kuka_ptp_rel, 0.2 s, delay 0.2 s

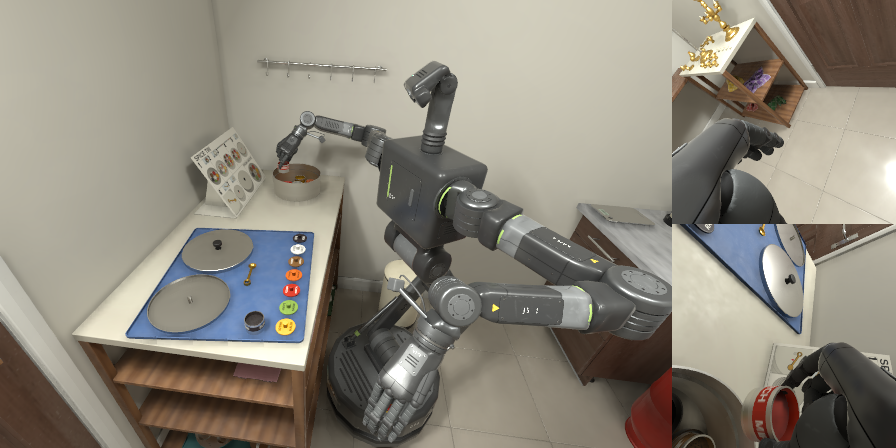R joints 110 121 -97 96 110 -67 -81, 255 -638 176, 29 -31 -91, 73 69 0, 31, tips 15 15 124, 15 78 125, 6 45 63, -11 43 56, -22 42 51. L joints 82 97 -80 124 62 -65 53, 376 452 168, 0 0 -100, -94 -34 0, 96, tips 15 12 123, 21 -106 124, 4 -106 125, -13 -107 122, -28 -104 102. Torso joints 328. Base. Camera 620 681 747, -37 -75 -55, -91 41 5

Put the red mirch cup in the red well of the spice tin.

R: PTP_REL {A1 0.25, A2 -0.93, A3 -0.65, A4 -7.53, A5 0.27, A6 0.89, A7 -2.75}
R: GRIP(16.0)
